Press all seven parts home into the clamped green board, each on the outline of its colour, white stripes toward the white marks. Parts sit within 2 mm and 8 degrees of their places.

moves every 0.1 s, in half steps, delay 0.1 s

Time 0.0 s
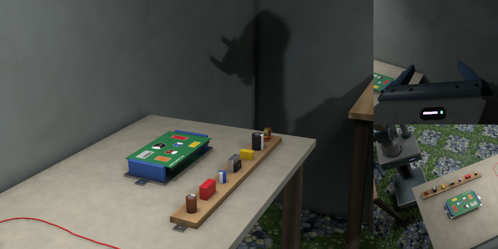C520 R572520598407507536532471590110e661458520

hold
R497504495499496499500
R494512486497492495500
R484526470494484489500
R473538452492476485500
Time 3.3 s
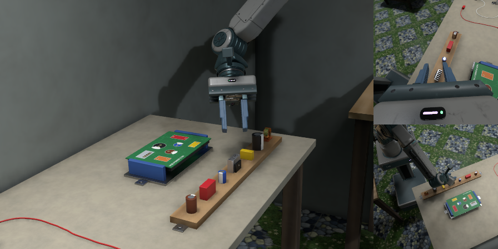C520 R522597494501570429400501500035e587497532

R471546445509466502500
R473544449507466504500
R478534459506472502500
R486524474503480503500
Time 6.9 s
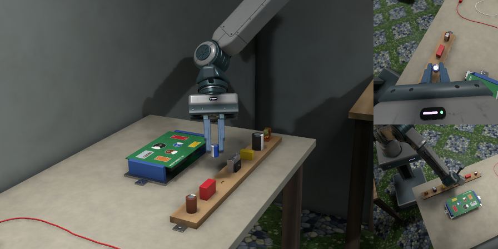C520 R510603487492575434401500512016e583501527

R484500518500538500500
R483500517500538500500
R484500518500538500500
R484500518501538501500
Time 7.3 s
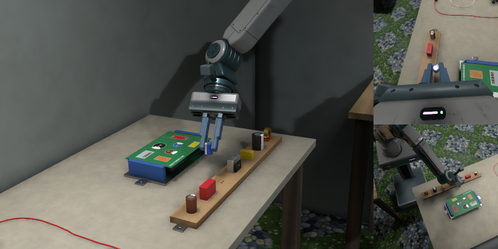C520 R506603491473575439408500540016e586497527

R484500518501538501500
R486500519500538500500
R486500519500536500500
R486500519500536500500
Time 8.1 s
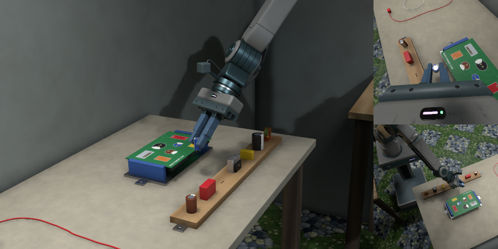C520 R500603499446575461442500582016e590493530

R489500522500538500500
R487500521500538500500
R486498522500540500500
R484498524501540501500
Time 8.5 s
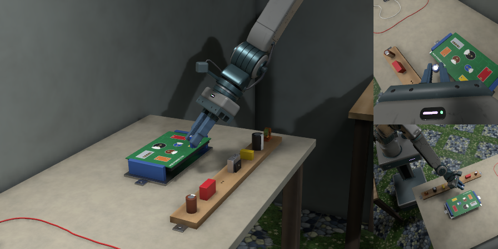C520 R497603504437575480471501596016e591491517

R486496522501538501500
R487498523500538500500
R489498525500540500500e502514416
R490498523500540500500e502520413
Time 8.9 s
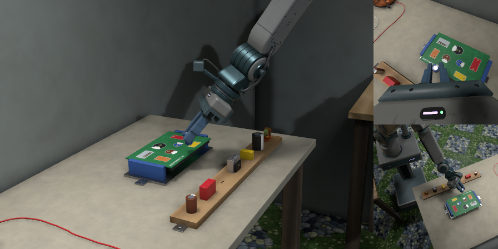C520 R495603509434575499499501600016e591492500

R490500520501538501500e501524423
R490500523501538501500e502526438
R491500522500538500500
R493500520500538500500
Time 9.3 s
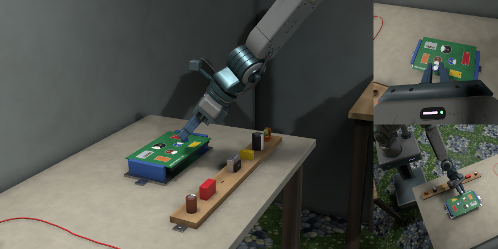C520 R493603514436575518528500596016e591497487

R493500523500538500500e492520479
R491500522501538499500e489516498
R492498525500538500500e486516506
R494500522500538500500e484518509
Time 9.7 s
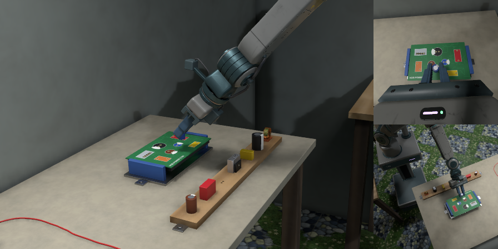C520 R491602519444575536554500584016e589501484

R494500519500538500500e481518515
R493500520500538500500e478520518
R494500522500538500500e477524520
R496500520500538500500e477528517
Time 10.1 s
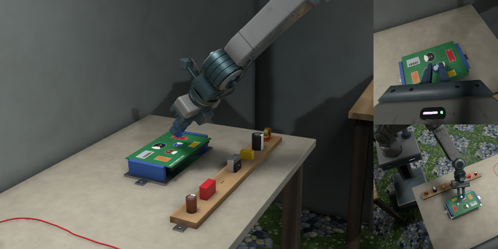C520 R490603523457575550576500565016e585506488

R497500519500536500500e476530518
R497502516500536500500e474534520
R497504516500536500500e473538521
R499510510500528500500e477534520
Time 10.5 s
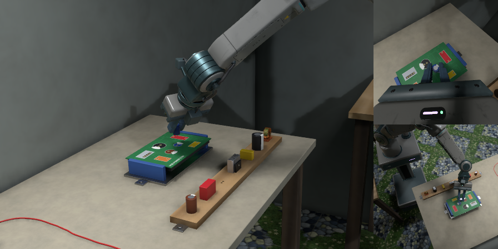C520 R489603527473575560591500541016e579513492

R500516506500518500500e482528514
R500512503e490518505
R500508500500502500500e496508502
hold
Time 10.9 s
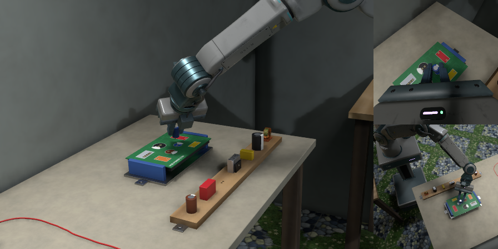C520 R489606528480575563595500530016e577517494

hold
hold
R504504501
R507508501
R504510501
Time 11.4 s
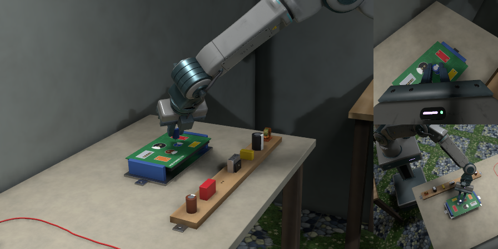C520 R489606528480575563595500530016e577517494

R501510501
R501510501
R500508500
R500508500
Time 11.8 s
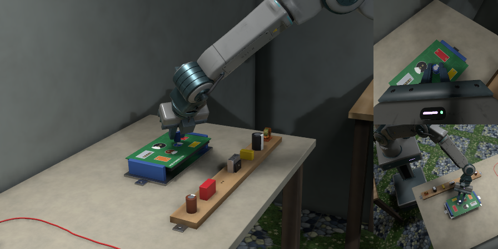C520 R490609528480575563595500530016e577518494

R500510500
R501512501
R500512500
R500514500
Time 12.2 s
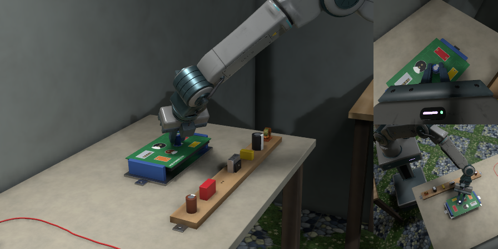C520 R490611528480575563595500530016e576519494

R500516500
R500512500
R500506500
R500504500
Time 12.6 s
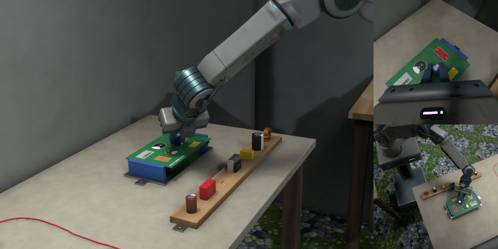C520 R490611528480575563595500530016e576519494

R500504500499500501500
hold
hold
R500504500499500499510
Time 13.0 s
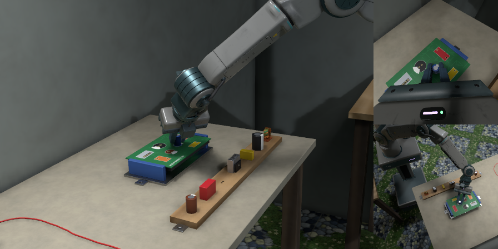C520 R490611528479575563595501530016e576519494

hold
hold
hold
hold
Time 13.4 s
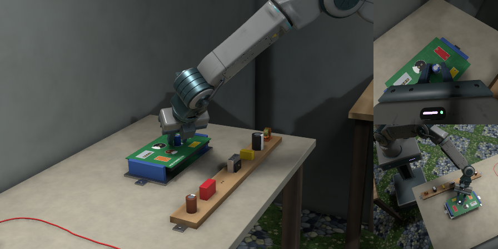C520 R490611528480575563595501530026e576519494

hold
R500488500
R503476500
R510460498500496500500
R518450495500488500500
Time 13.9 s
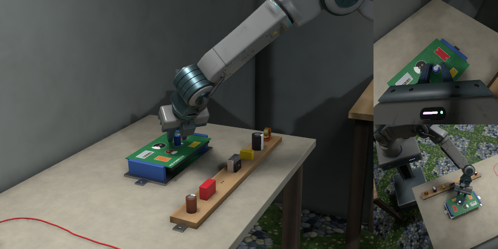C520 R490608528479575563595501531026e578515494

R536456489500478500500
R553474485500470500500
R565490480499468499500
R571498477499466499505e554438473
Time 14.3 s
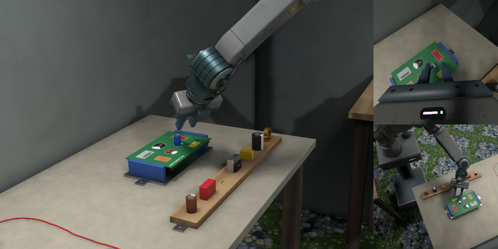C520 R499600526468575558588501547026e588499492

R572506479500466497500e553450464
R572514479500468497500
R574526480499468499500
R571536480497468497500
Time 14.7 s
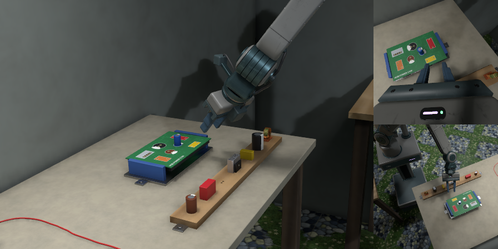C520 R512601521457576549575500566031e597491485

R559538485498474496500
R543530490498482496500
R532514488499486499500e548608361
R525508490500484503500
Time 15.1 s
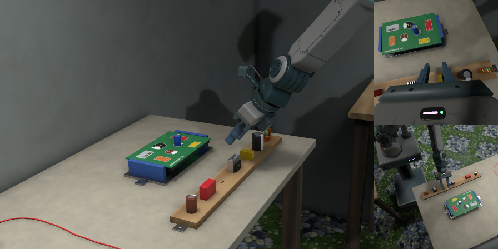C520 R526609517449577538559500580031e609509450

R522512493501484501500
R518512492500486500500
R511508496
R504502501500498500500
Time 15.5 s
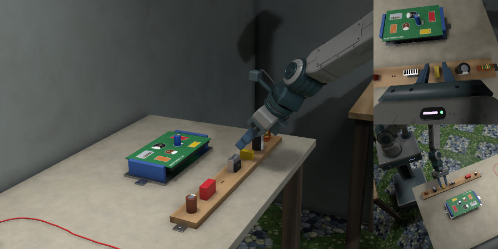C520 R530611516445577532551500586031e613519442

hold
R500500500
R500502500
R500512500
R501522499
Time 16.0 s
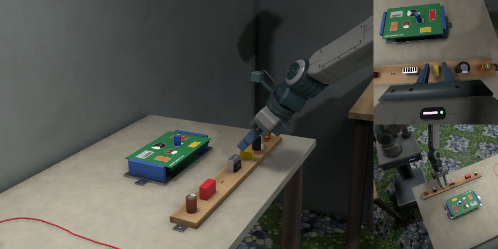C520 R531612516445577532550500586031e613520441

R501524499500500503500
R501522501
R501516501500500500500
hold
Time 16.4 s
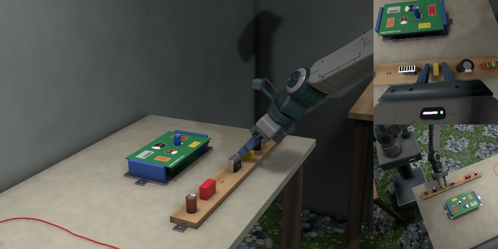C520 R531617516444577532550500586031e613526439

hold
R500500500500500500468
hold
hold
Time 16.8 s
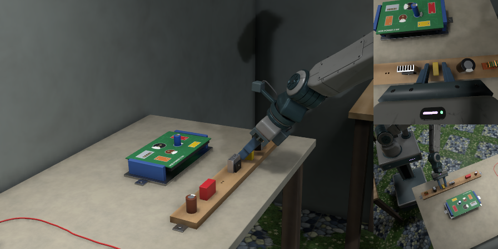C520 R531617516445577532550500586013e612526439

hold
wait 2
R500488500e503494500
R500474500
R497456500500494500500
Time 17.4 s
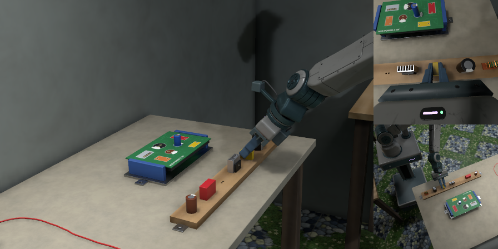C520 R531616516445577532550500586013e613524440

R492442503500486500500
R483444504500476500500
R475458504500466500500
R469478508500462500500e468516515
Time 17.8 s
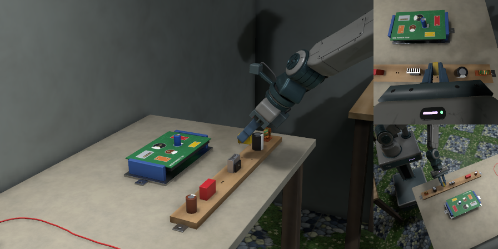C520 R528605516441577525538500592013e613517443

R468492509499462501500e459526519
R468498506499462501500e455520527
R469498508500460500500e452516533
R471498509500462500500e450514538
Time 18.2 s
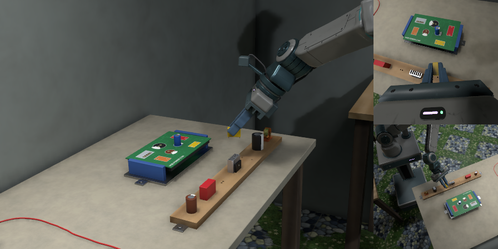C520 R521603518436577507510500600013e603521449

R469500508499462501500e450512541
R469500508499462501500e452510545
R471500509500462500500e453510550
R474498509500462500500e456510549
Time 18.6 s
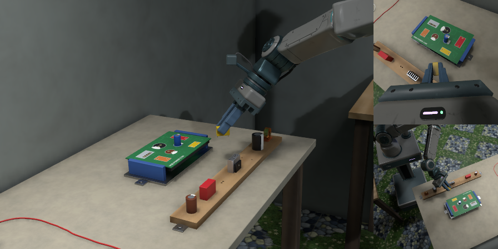C520 R515603519437577488481500598013e593524458

R474498509500462500500e456512552
R474500509500462500500e458512554
R474500509500462500500e461516553
R474498509499462501500e462514558
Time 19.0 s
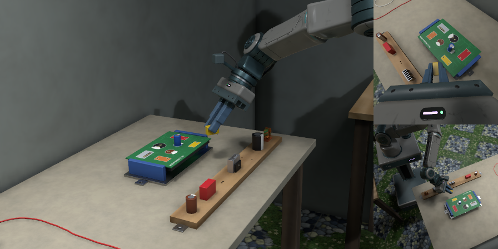C520 R509603521444577471453500588013e584527469

R474498509500462500500e465516557
R475498510500462500500e467516559
R475500510500462500500e468518560
R478502510500462500500e471524557
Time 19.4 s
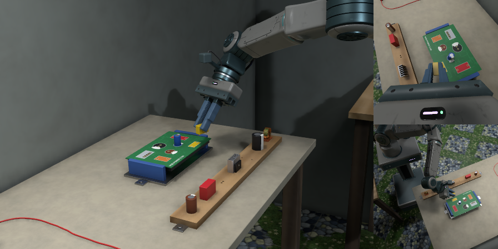C520 R503603523455577455430500571013e576530482

R482504508500464500500e476526551
R489508504499472501500
R496512502499482501500
R499512501500492500500
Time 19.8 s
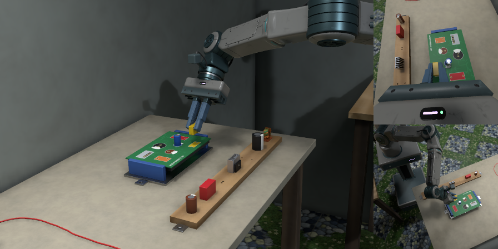C520 R500604524467577446415500552013e572535491

R500510500
hold
hold
hold
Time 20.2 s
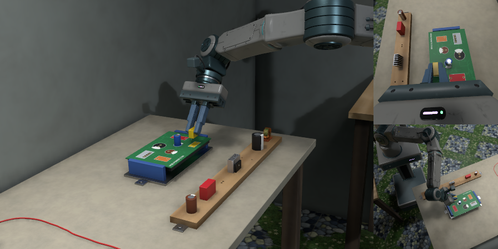C520 R500606524468577445414500551013e572535491

R499508499
R499516499
R500518500
R501512501
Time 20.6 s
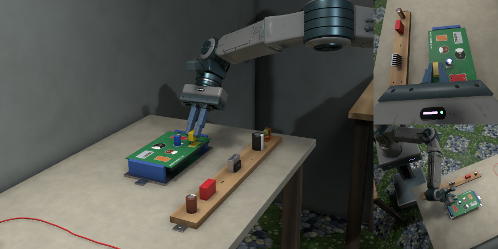C520 R499609524468577445414500551013e572537491

R501508501
R500510500
R500512500
R500514500e498516496
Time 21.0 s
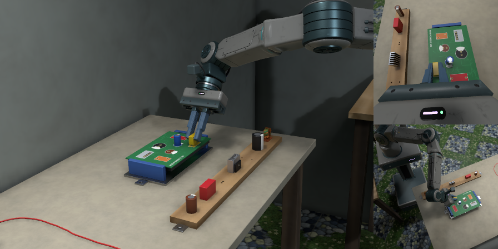C520 R500611524468577445414500551013e572538491

R500514500e497518497
R500514500e499512499
R500510500501498499500e500504500
R500504500
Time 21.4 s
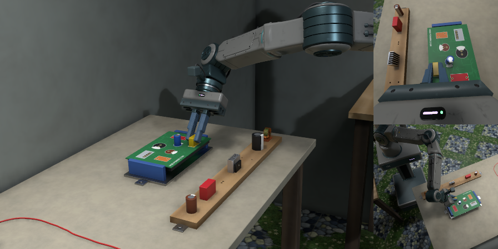C520 R500612524468577445414500550013e571539491

hold
hold
R500502500500500500510
hold
hold
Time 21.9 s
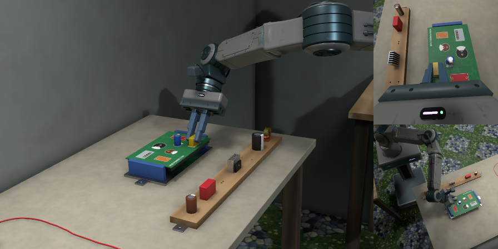C520 R500612524468577445413500550023e571539491

hold
hold
R500500500
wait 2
R500488500500502500500
R503474500500504500500
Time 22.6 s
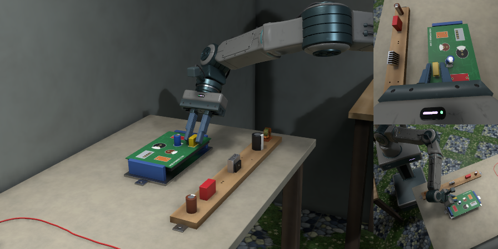C520 R500612524468577445413500550023e571539491

R511454502500506500500
R524440503500508500500e516460476
R546440503500510500500e521456468
R564452506499510501500e525456463
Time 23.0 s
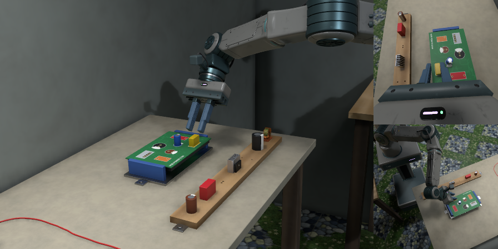C520 R503601525465577447416500555023e575530486

R578470508499510501500e524462467
R584490508499510499524e521472470
R587510508499510499500e517484472
R587524508500510500500e513494477
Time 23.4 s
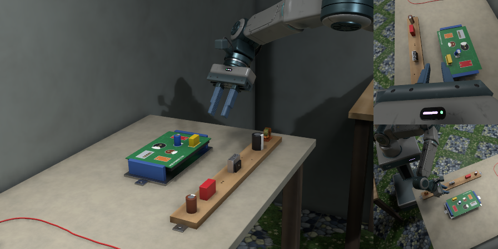C520 R520596526460577449421500561047e580523479

R581540508500508500500e505506486
R573548506499508499500e498516493
R553540507499506499500e496516496
R534526504500504500500
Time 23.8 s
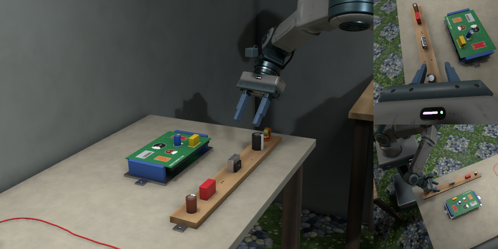C520 R537604528457576452426500567047e580525477

R516514503
R504506501
hold
hold
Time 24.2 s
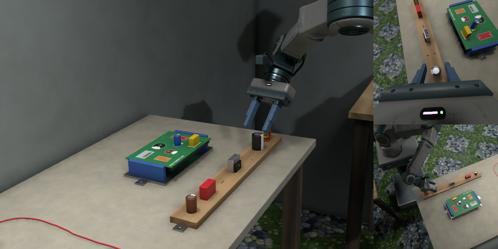C520 R540607528456576452426500568047e580526477

R501520501
R504540501501502499500e492524503
R501540501e492528501
R500528500e493522502
